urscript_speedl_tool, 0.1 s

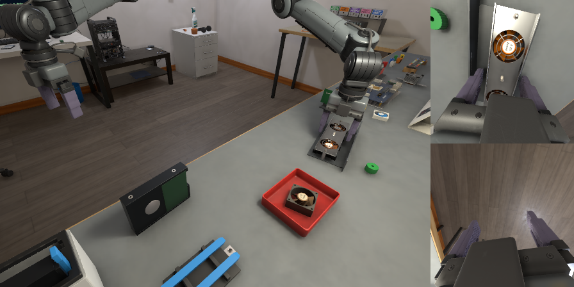R -415 295 544, 0 100 0, -88 0 48, 94. L 386 393 582, 0 100 0, -81 0 59, 72. Base. Camera 439, 0 61 80, 100 -1 0

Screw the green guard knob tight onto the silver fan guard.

speedl(in_tool([0.000, 0.000, 0.000, 0.00, 0.00, 0.00]), a=5) # right
rq_move(0) # right
speedl(in_tool([0.020, -0.030, -0.101, 0.00, 0.00, -0.60]), a=5) # left
rq_move(59) # left
set_base([0.000, 0.000, 0.00])
